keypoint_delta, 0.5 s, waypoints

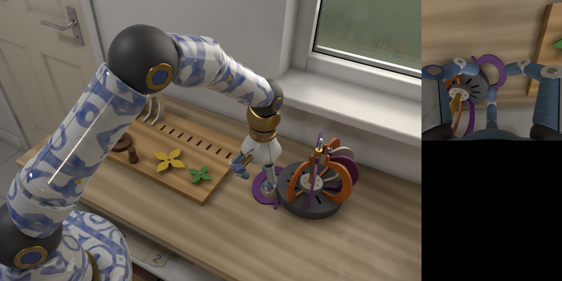R 104 728 644, 1 100 0, -38 0 93, 46, tips 0 -31 132, 27 15 132, -27 16 132. Base. Camera 816, -1 68 73, 100 2 0

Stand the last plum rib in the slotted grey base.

R510591501509499498493500500t500500500i500500500m500500500 B500500500
